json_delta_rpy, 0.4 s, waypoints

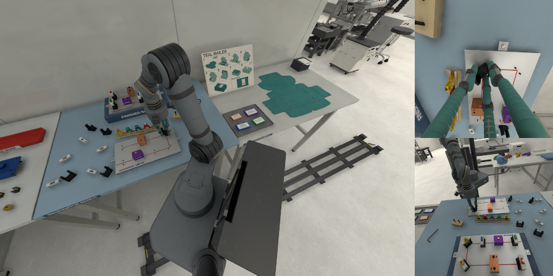R 376 -260 40, 0 0 -100, -100 -1 0, 31. Base. Camera -32 101 663, 22 -54 -81, -92 -38 0

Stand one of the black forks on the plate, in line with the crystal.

{"arm": {"position": {"x": -1.0, "y": 0.5, "z": -7.6}, "rotation": {"roll": 0.0, "pitch": -0.1, "yaw": -0.1}, "grip": 0.18}}
